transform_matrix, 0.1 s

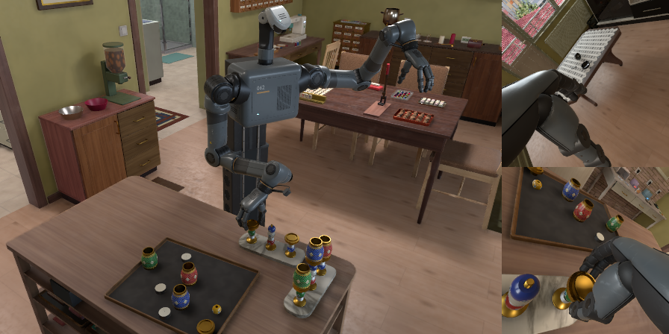R 401 -249 102, 0 1 -100, -1 -100 -1, 47, tips 16 15 124, 26 78 125, 6 79 124, -14 43 57. L 423 462 554, 0 0 -100, -100 0 0, 96, tips 17 13 122, 29 -106 123, 6 -107 125, -18 -107 121. Camera 1442 -857 1020, -76 43 -49, 49 87 2
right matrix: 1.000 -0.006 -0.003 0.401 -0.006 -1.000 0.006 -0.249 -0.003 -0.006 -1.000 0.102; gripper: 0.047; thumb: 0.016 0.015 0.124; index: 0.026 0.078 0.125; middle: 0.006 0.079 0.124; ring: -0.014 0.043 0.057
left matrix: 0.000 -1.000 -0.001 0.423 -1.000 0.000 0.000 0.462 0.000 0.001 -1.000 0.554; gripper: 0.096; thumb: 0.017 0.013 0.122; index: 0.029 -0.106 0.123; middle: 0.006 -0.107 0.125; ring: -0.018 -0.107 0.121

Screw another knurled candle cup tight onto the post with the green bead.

right matrix: 0.997 0.079 -0.004 0.401 0.079 -0.997 0.005 -0.250 -0.003 -0.006 -1.000 0.102; gripper: 0.048; thumb: 0.016 0.014 0.124; index: 0.026 0.080 0.125; middle: 0.006 0.080 0.124; ring: -0.014 0.041 0.057
left matrix: 0.000 -1.000 0.000 0.422 -1.000 0.000 0.000 0.462 0.000 0.000 -1.000 0.555
